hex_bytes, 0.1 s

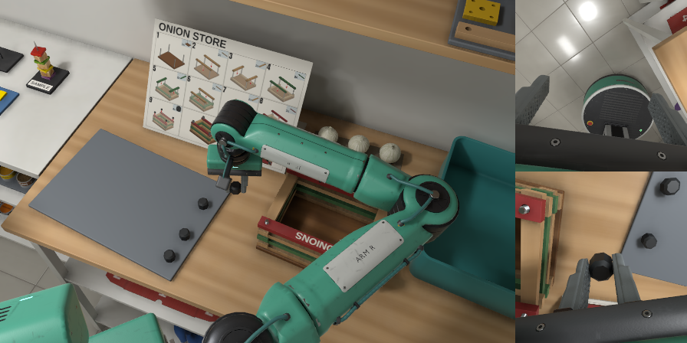R -28 908 608, 0 100 0, -100 0 2, 25. L -701 849 521, 0 100 0, 91 0 40, 110. Base. Camera 1060, 2 81 58, 100 -2 0

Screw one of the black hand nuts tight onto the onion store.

8B27847D58018055EAFFD800800800800800800000800800800
